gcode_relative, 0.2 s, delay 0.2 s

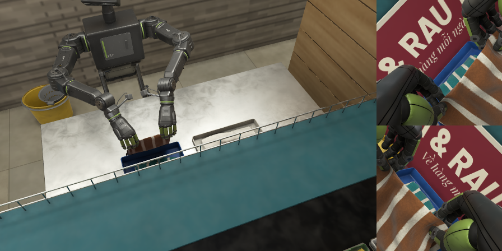R 706 -73 1023, 15 6 -99, 92 35 17, 0, tips 21 46 121, 25 60 126, 5 57 125, -13 52 122, -27 54 109. L 709 74 1027, 16 -6 -99, -92 35 -17, 0, tips 16 -46 121, 19 -60 125, 3 -58 125, -13 -53 122, -27 -55 110. Base. Camera 1592 -105 2164, -61 20 -77, 34 94 -2

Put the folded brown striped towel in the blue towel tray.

T1 G91 G1 X16.1 Y-0.1 Z-8.8 A0.8 B-2.1 C-0.4 S0.0
T2 G91 G1 X15.9 Y-0.1 Z-8.9 A-0.4 B-2.2 C-0.1 S0.0
